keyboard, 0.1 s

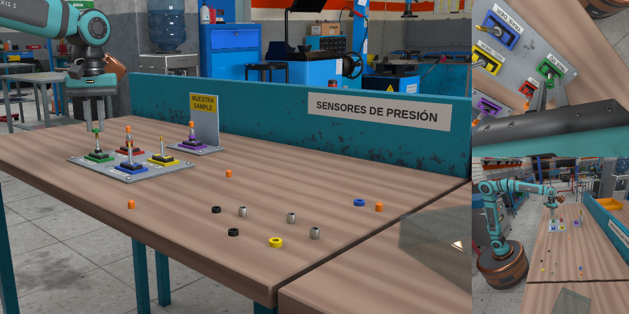R -336 207 1128, 0 100 0, -99 0 -14, 16. Camera 296, -1 25 97, 100 2 0

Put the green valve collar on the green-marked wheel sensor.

> f7 x16
